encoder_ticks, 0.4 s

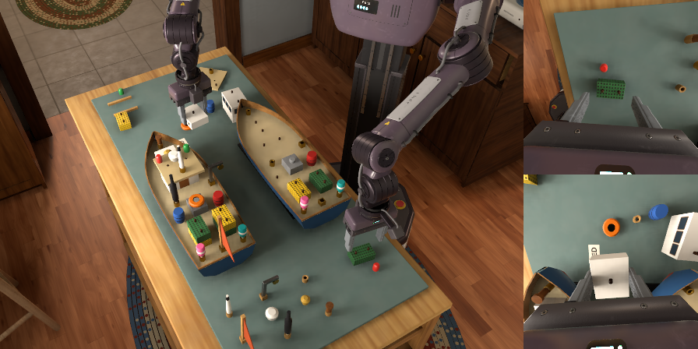R joints 99 76 -113 99 -75 -1 54, 429 -427 114, 1 0 -100, -85 53 -1, 55. L joints 90 6 -125 41 -65 26 -6, 638 144 80, 0 0 -100, 69 -73 0, 72. Torso joints 824. Base. Camera 1394 213 1135, -61 -27 -75, -39 92 -1
3169,2913,761,3173,1199,2040,2664,55,3074,2116,628,2516,1308,2340,1984,72,824,0,0,2048

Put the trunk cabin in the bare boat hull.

3233,2879,753,3372,1154,2035,2923,47,3079,2118,630,2522,1304,2339,1985,72,821,0,0,2048
